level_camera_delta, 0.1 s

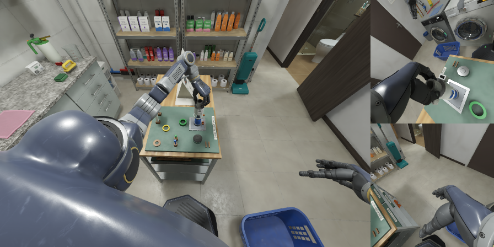R 426 426 127, -39 80 45, 90 23 37, 96, tips 15 -12 123, 21 106 124, 4 106 125, -13 107 122, -28 104 102. L 81 503 515, -1 100 0, -80 0 59, 26, tips 17 -23 124, 23 -64 125, 5 -65 125, -10 -43 56, -22 -42 51. Head 32 53. Camera 727, -1 80 60, 100 1 0

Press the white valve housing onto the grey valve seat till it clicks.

R500500500500500500500 L500506500500500500485t503466487i497520492m500517492r500501500l501501501
